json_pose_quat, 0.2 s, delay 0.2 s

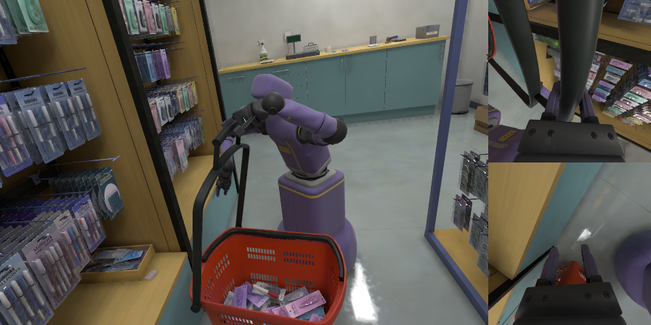R 354 -310 461, 18 -32 -93, -97 8 -22, 36. L 502 121 931, 40 -82 -41, 22 -34 91, 28. Camera 943 846 1169, -51 -77 -39, -79 60 -15
{"right": {"position": [0.354, -0.310, 0.461], "rotation": [0.039, 0.653, -0.733, 0.185], "gripper": 0.036}, "left": {"position": [0.502, 0.121, 0.931], "rotation": [0.534, 0.813, 0.206, 0.109], "gripper": 0.028}}

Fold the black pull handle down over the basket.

{"left": {"position": [0.449, 0.199, 0.895], "rotation": [0.493, 0.838, 0.216, 0.086], "gripper": 0.042}}
